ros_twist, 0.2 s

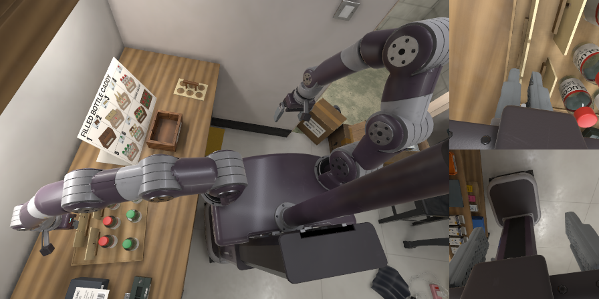R 325 -126 334, 0 0 -100, 0 -100 0, 94. L 35 724 127, -1 -1 -100, -8 -100 1, 13. Base. Camera -103 275 1019, 40 -16 -90, -13 -98 12

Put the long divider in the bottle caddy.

right_twist: {linear: {x: 0.003, y: 0.000, z: -0.001}, angular: {x: 0.00, y: 0.00, z: 0.00}}
right_gripper: {position: 0.094}
left_twist: {linear: {x: 0.026, y: -0.001, z: -0.138}, angular: {x: -0.01, y: -0.04, z: 0.00}}
left_gripper: {position: 0.013}
cmd_vel: {linear: {x: 0.000, y: 0.000}, angular: {z: 0.00}}
